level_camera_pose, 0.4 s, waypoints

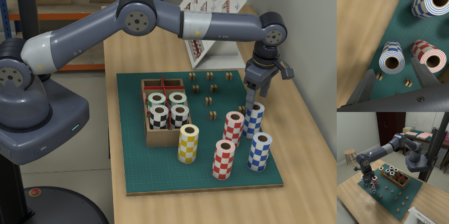R 296 856 1118, 0 100 0, -62 0 -78, 66. Base. Camera 1861, 4 63 77, 100 -6 0
R574714530500600500438500422066 B500500500

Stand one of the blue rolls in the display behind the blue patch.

R575718529500600500438500422066
